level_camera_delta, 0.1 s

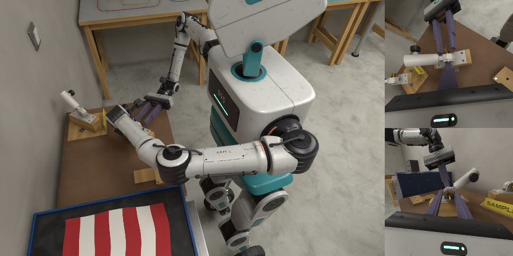R -218 857 814, -45 0 -89, -88 17 44, 40. L -248 854 751, -3 86 52, 85 29 -43, 0. Base. Camera 944, 0 74 67, 100 0 0

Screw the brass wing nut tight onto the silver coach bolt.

R499500499500500500460 L502499503501500500500 B500500500
